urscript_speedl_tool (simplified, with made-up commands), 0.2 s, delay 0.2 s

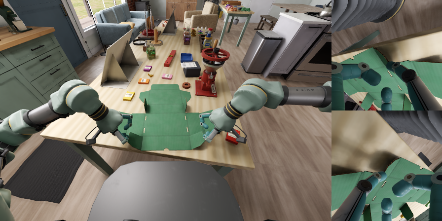R 167 451 280, -38 93 0, -93 -38 0, 15, tips 0 -9 151, 17 10 108, -16 10 108. L -163 451 275, 37 93 1, -93 37 -2, 15, tips 0 8 150, 17 -9 109, -16 -10 108. Base. Head 0 47. Camera 1298, 0 73 68, 100 0 0

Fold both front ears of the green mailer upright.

right: speedl(in_tool([-0.004, 0.098, 0.084, 0.00, 0.00, 0.00]), a=5)
right: rq_move(226)
right: set_thumb([0.000, 0.012, -0.008])
right: set_index([0.000, 0.000, 0.000])
right: set_middle([0.000, 0.000, 0.000])
left: speedl(in_tool([-0.004, -0.098, 0.086, 0.00, 0.00, 0.00]), a=5)
left: rq_move(226)
left: set_thumb([0.000, -0.013, -0.009])
left: set_index([0.000, 0.000, 0.000])
left: set_middle([0.000, 0.000, 0.000])
set_base([0.000, 0.000, 0.00])
set_head([0.00, 0.00])
